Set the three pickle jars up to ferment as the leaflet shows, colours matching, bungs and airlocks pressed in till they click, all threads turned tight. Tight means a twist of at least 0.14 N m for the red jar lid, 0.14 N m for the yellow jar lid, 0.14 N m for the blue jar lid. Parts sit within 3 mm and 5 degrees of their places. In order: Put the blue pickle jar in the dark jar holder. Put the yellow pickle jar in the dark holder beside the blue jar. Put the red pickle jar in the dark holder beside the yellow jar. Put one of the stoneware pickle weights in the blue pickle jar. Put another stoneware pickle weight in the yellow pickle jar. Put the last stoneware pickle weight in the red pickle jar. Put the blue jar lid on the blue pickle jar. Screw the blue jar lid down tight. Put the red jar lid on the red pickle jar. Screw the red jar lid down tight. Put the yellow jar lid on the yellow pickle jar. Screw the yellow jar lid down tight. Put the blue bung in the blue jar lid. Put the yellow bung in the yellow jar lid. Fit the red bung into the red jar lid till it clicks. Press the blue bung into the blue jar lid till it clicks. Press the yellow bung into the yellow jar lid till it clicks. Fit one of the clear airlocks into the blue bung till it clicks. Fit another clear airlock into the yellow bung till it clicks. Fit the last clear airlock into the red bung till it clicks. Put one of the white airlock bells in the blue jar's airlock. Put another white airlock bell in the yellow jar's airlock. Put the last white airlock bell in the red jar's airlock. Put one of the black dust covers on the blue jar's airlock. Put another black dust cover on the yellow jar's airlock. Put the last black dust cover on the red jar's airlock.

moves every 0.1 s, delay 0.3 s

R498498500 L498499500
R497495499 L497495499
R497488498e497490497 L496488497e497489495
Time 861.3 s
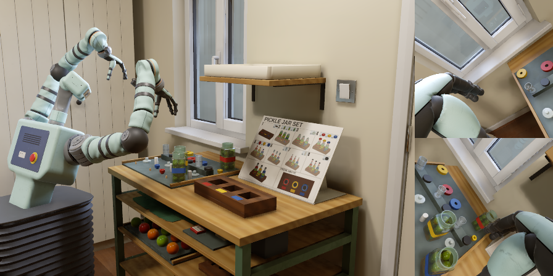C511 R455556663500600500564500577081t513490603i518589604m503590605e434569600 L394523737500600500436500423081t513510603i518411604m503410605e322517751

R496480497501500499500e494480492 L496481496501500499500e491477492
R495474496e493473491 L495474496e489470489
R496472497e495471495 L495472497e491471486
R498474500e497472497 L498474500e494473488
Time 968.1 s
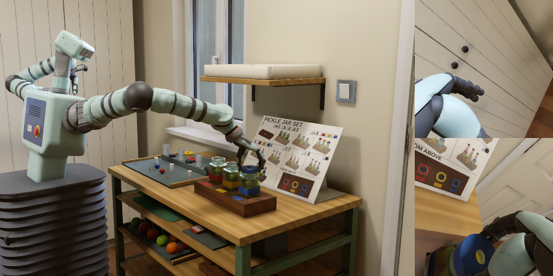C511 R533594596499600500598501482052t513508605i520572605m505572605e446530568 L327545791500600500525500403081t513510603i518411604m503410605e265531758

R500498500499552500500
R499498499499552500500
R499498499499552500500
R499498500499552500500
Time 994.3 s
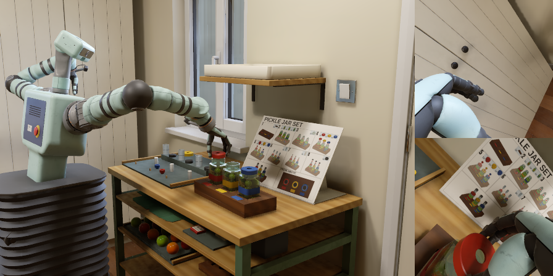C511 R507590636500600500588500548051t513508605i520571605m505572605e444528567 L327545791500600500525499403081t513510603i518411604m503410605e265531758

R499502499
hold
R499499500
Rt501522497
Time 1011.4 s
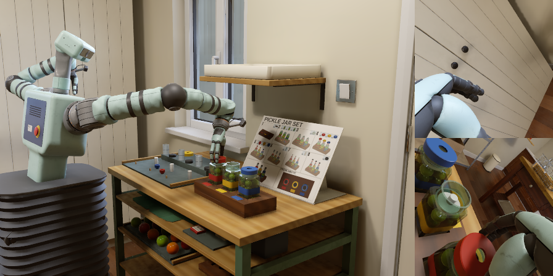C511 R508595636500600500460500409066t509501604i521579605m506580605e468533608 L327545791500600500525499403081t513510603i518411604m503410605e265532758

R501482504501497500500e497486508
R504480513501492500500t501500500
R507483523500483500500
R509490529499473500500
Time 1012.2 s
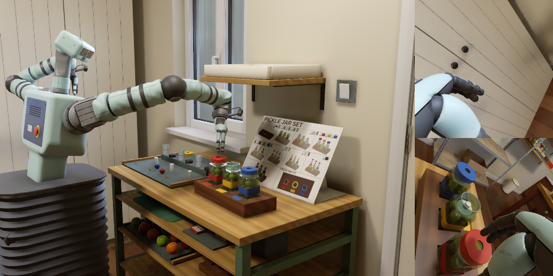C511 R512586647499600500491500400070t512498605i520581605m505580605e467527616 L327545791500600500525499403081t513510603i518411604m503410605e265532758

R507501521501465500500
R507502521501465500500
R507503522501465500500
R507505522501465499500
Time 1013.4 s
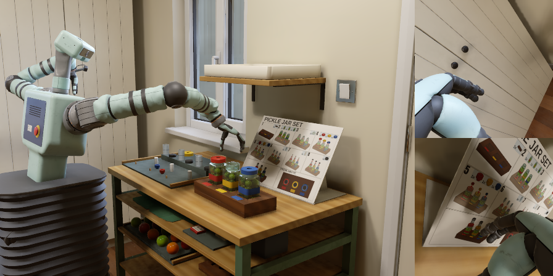C511 R523597680500600499600500491070t512498605i520581605m505580605e469532616 L327545791501600500525499403081t513510603i518411604m503410605e265532758

R499500499
hold
hold
hold
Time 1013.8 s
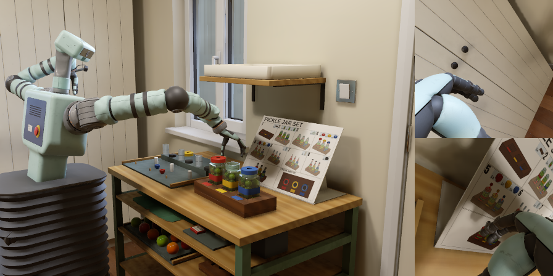C511 R524602681500600499600500499070t512498605i520581605m505580605e469536616 L327545791500600500525499403081t513510603i518411604m503410605e265532758

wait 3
B500501504
R500499498 B498506515
R499498499 B496512531
R496496501500500499500 B494516545
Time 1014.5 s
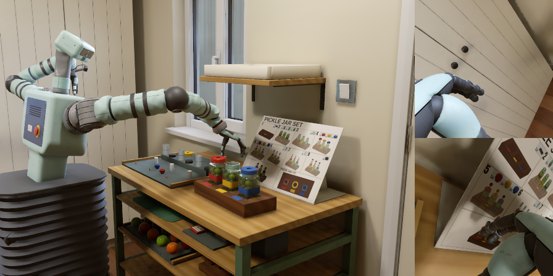C511 R524602681500600500600500499070t512498605i520581605m505580605e469536616 L327545791500600500526499403081t513510603i518411604m503410605e265532758

B492520556
B491523564
B491524567
B492523564
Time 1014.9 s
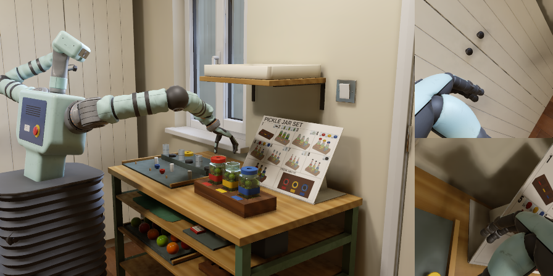C511 R515602704500600500600500510070t512498605i520581605m505580605e468536630 L307545791500600500536500407081t513510603i518411604m503410605e252532753

B493521558
B494518548
B495513535
B497507519
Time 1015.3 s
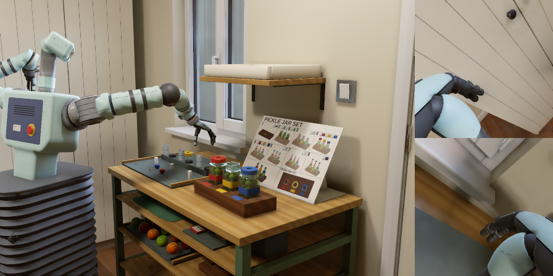C511 R490602743500600500596500529070t512498605i520581605m505580605e460536661 L269545787501600500554499416081t513510603i518411604m503410605e223532739

hold
hold
hold
hold
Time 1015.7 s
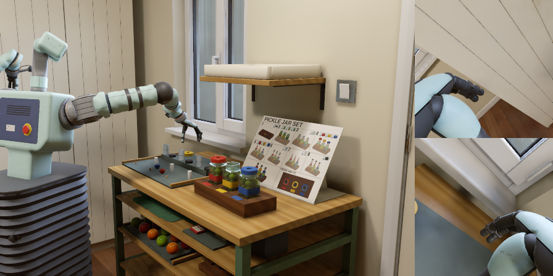C511 R477601758501600500593500538070t512498605i520581605m505580605e453536677 L252545783501600500561499421081t513510603i518411604m503410605e209531728

hold
hold
hold
hold
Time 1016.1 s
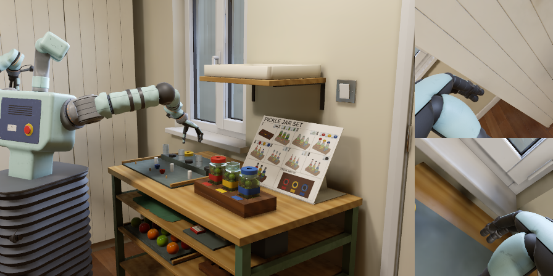C511 R478602758500600500593500538070t512498605i520581605m505580605e453536677 L254545783501600500561499421081t513510603i518411604m503410605e209532728

hold
hold
R498500505
R497503513500499500500
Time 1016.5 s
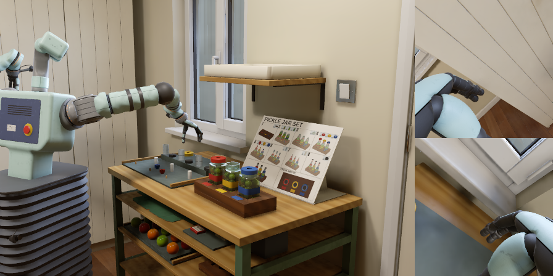C511 R478602758500600500593500538070t512498605i520581605m505580605e453536677 L254545783501600500561499421081t513510603i518411604m503410605e209532728

R495507524500495500500
R494511534500491500500
R493516542501487500500
R491517547501484500500
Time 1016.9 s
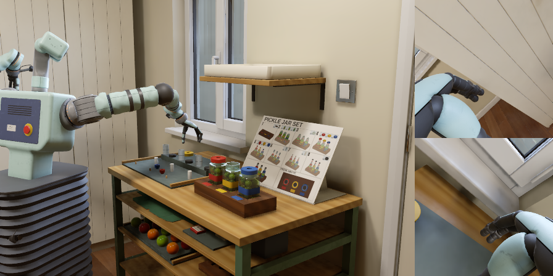C511 R477603763500600500592500539070t512498605i520581605m505580605e452537680 L253545783501600500561499421081t513510603i518411604m503410605e209532728

R492516544501486499500
R493513537501490499500
R495511525501494500500
R497508514
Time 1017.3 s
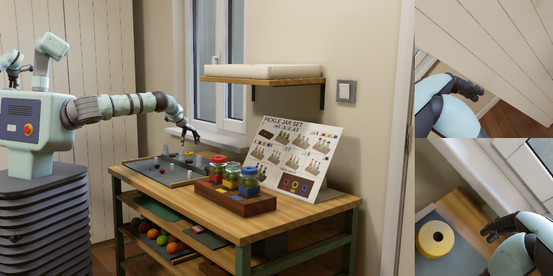C511 R474611782499600499582501557070t512498605i520581605m505580605e445546695 L254545783501600500561499421081t513510603i518411604m503410605e209532728

R498504505
R499500500501500499500
hold
hold
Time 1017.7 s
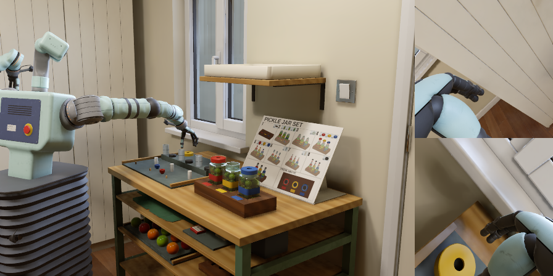C511 R472616792499600499578501563070t512498605i520581605m505580605e434555707 L253545783501600500561499421081t513510603i518411604m503410605e209532728

R499504498
R499510498
R499514497
R499517497
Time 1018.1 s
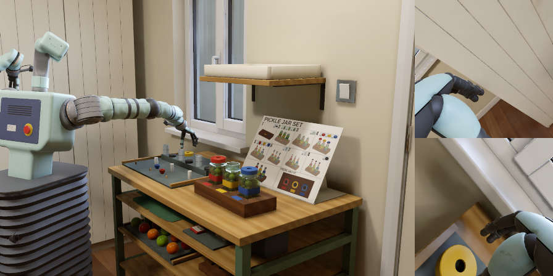C511 R472616792500600500578500563070t512498605i520581605m505580605e434556707 L253545783501600500561499421081t513510603i518411604m503410605e209532728

R500515498
R499511498t500501500i500498500m500497500
Rt500507500i500492500m500492500
Rt500510500i500488500m500488500
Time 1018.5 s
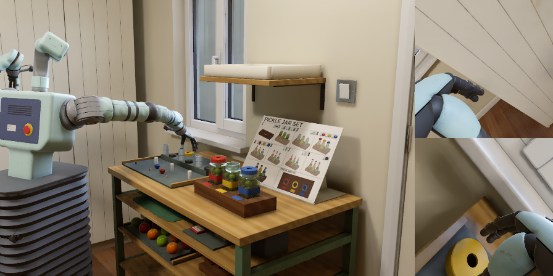C511 R472623792500600500578500563070t512498605i520581605m505580605e432560708 L253545783501600500561499421081t513510603i518411604m503410605e209532728

Rt500510500i500490500m500495500
Rt500503500i500496500m500495500
Rt500503500i500499500m500497499
Rt501514499i499493499m500492498
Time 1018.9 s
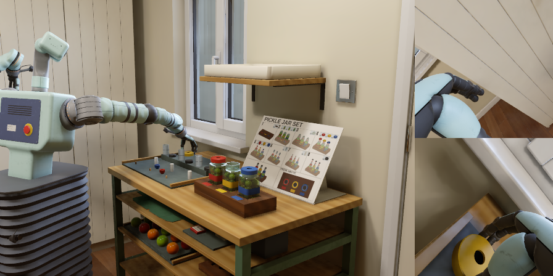C511 R472626792500600500578500563055t513505605i520572605m505572605e431562709 L253545783501600500561499421081t513510603i518411604m503410605e209532728

Rt502526497i499488499m500488498
Rt502528496i499487499m500488498
Rt502529495i499485498m500486497
Rm500485497
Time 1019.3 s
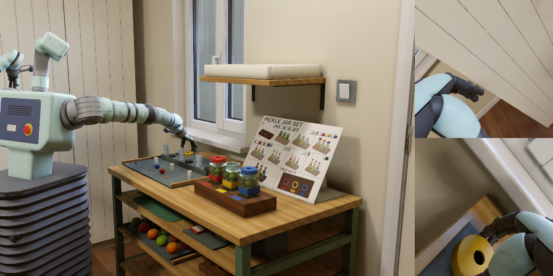C511 R472626792500600500578500563052t513506605i520571605m505570605e431562709 L253545783501600500561499421081t513510603i518411604m503410605e209532728

Rt501528495
hold
hold
hold
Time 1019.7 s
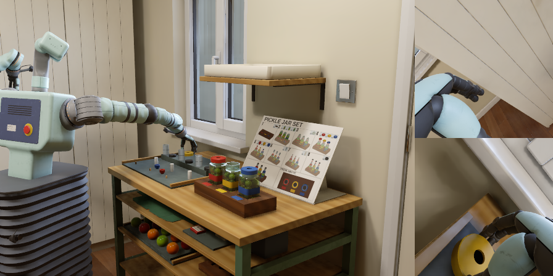C511 R472626792500600500578500563051t513506605i520570605m505570605e431562709 L253545783501600500561499421081t513510603i518411604m503410605e209532728

R499499497
hold
R499498497
hold
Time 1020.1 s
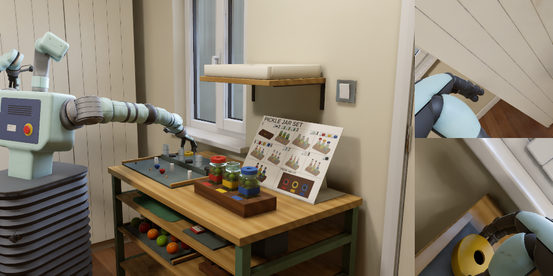C511 R472626792500600500578500563051t512506605i520570605m506570605e431562709 L253545783501600500561499421081t513510603i518411604m503410605e209532728

hold
Rt502527495i499486498m499486497
R500494497
R501486495
R503480488t502526496i498487499m500487497
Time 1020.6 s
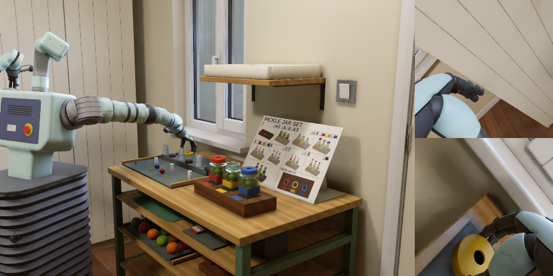C511 R472626792500600500578500563051t512506605i520570605m506570605e432562708 L253545783501600500561499421081t513510603i518411604m503410605e209532728

R506476476t502524497i498488499m501488498
R510475462500501500500t502521498i498490499m501490498
R513478450500503501500t501519498i499490499m500491498
R516481443500504501500t501520498m500490498
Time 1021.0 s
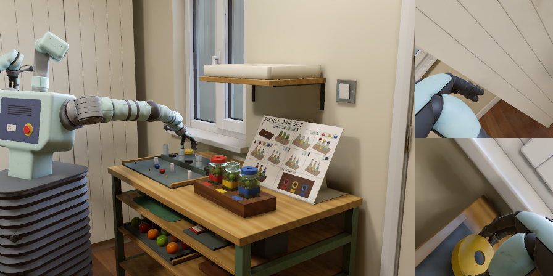C511 R472621790500600500578500563051t512506604i521570605m504569605e436557705 L253545783501600500561499421081t513510603i518411604m503410605e209532728

R517483439499505501500t501523497i499489499m500489498
R517485438499506501500t502525497i499488499m500488498
R517486439499507501500t502526497i499487499
R517485439499507501500
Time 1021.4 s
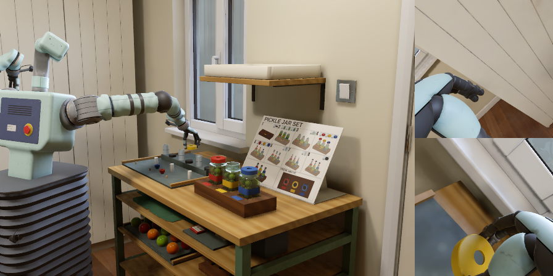C511 R478612770501600501580499560051t513506604i520570605m505570605e451545684 L253545783501600500561499421081t513510603i518411604m503410605e209532728

R517485438499508501500
R517486438499509501500t502526496m500487497
R517486438499509501500t502528495i498486498m500486497
R517486439499510501500t502529495
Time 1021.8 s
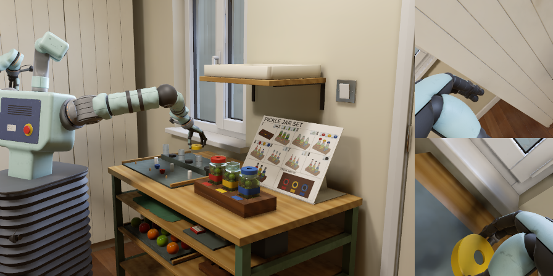C511 R485605743501600501586499552051t513506605i521570605m505570605e457537660 L254545783501600500561499421081t513510603i518411604m503410605e209532728

R517486439499510500500
R517486439499510500500t502528495
R517486438500510501500
R517485438500510501500t501527496m500487497
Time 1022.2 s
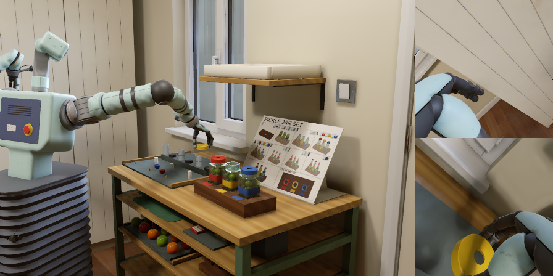C511 R493600716500600501592499539051t513506605i520570605m505570605e455532637 L254545783501600500561499421081t513510603i518411604m503410605e209532728

R517485439499510500500
R517486440499510500500t501525496i499487499
R516485440499509500500e479498471
R516485440500509500500i499488499
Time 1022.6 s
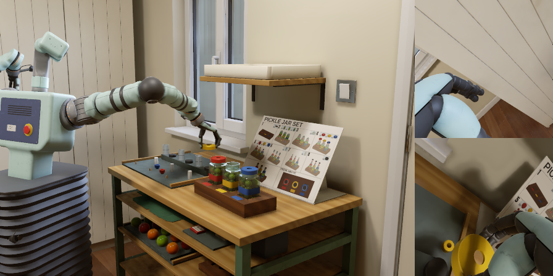C511 R500594689500600501597500525051t513506605i520570605m505570605e447528618 L254545783501600500561499421081t513510603i518411604m503410605e209531729

R516486440500508500500m500488498
R517486439499507500500
R517486439499506500500e484501484
R516489441500506500500e487504486
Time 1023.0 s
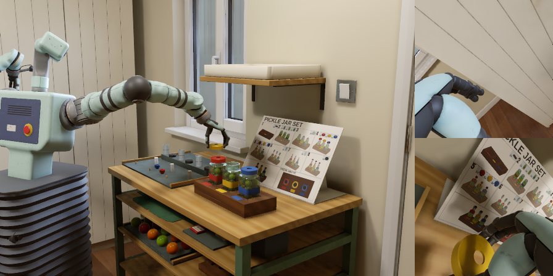C511 R508588662500600501599500511051t513506605i520570605m505570605e437527604 L254545783501600500561499421081t513510603i518411604m503410605e209531729

R516493442500505500500t502524497m500488497e490504490
R514500447e494506493
R511510459499502500500
R507515473
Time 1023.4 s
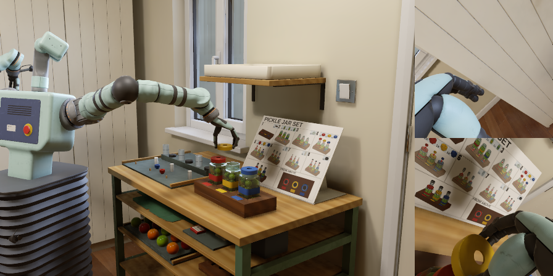C511 R515583635500600501600500501051t513506605i520570605m505570605e429527597 L254545783501600500561499421081t513510603i518411604m503410605e209531729

R503516487t502525496m500488497
R500512494t502526496i498487498m500487497
R499504498
hold
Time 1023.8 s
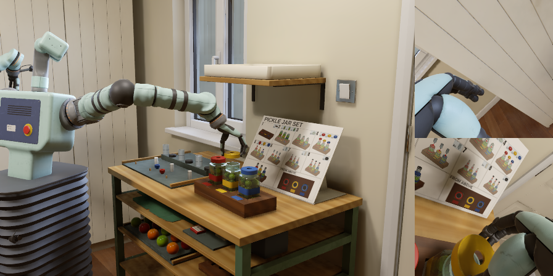C511 R521587617499600501600501498051t513506605i520570605m506570605e428529595 L254545782501600500561499421081t513510603i518411604m503410605e209531729

hold
hold
hold
R499498500
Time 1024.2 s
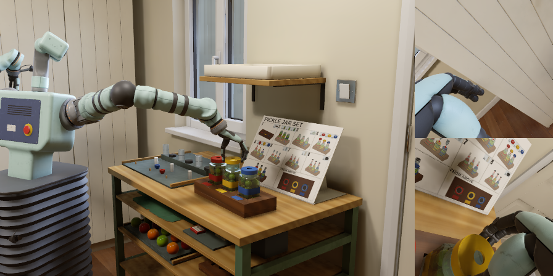C511 R521590616500600500600500498051t513506605i520570605m506569605e429530595 L254545783501600500561499421081t513510603i518411604m503410605e209531729

R499498501
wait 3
R499499499
R498500499
R498501499t501525496i499488499m500488497
R499502499
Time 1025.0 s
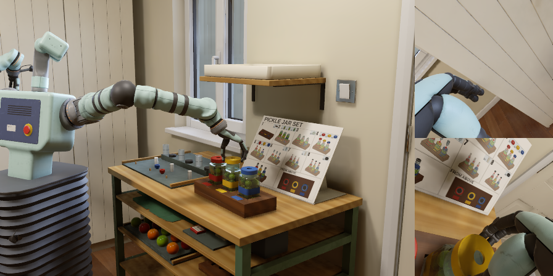C511 R521590616500600500600500498051t513506605i520570605m506569605e429530595 L254545783501600500561499421081t513510603i518411604m503410605e209531729

R499502499
R499502499
hold
Rt501524497
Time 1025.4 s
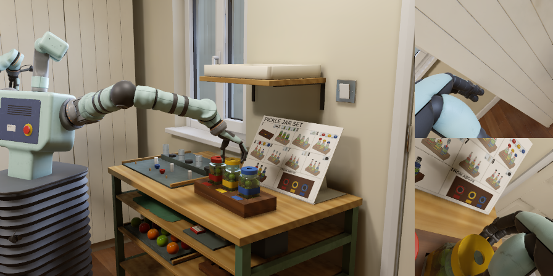C511 R521592616500600500600500498051t513506604i520570605m506569605e429530595 L254545783501600500561499421081t513510603i518411604m503410605e209531729

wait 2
R499500499
R499502499500504499500
R499501499500522500500e505494507
R499500499500541501500
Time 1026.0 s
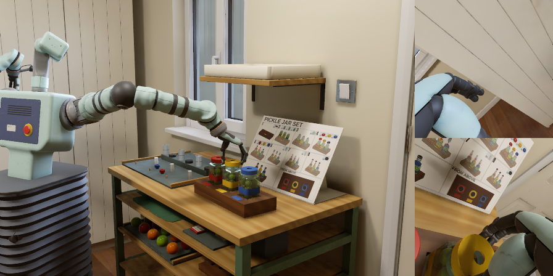C511 R521593616500600500600500498051t513506604i520570605m506569605e429530595 L254545783501600500561499421081t513510603i518411604m503410605e209531729

R499500499500550500500
R499500500499552499500e524497526
R499500500499552500500
R499500499500551500500t502526497m499488498
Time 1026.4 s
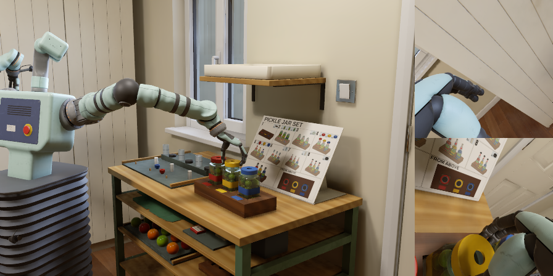C511 R521593616499600501594501466051t512506604i520570605m506570605e432528599 L254545782501600500561500421081t513510603i518411604m503410605e209532729

R499500499499551500500
R499499500499551500500
R499499499499549500500t503528495i499487498m500487497
R499499499499546501500t503529495i499486498m500486497
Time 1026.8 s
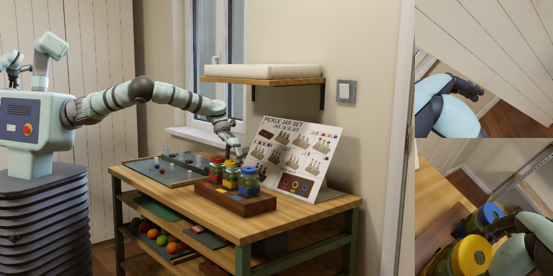C511 R521593615500600501542501409051t512506604i520570605m506569605e443527612 L254545783501600500561499421081t513510603i518411604m503410605e209531729

R499499500500532500500
R499499501
R498499500499502500500
hold
